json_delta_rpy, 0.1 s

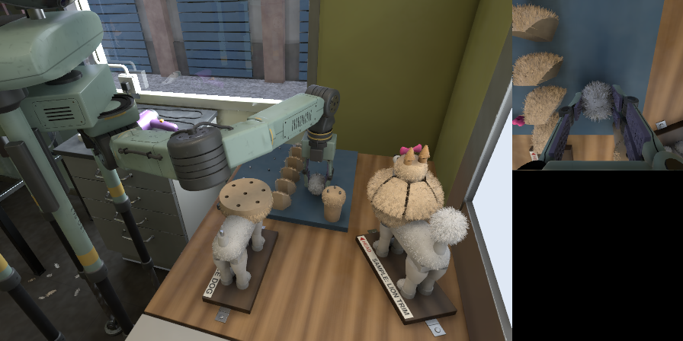R 738 -26 65, 0 0 -100, 92 -39 0, 43. Base. Camera 538 -744 631, 3 82 -57, 99 -9 -7

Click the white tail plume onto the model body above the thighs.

{"arm": {"grip": 0.32}}
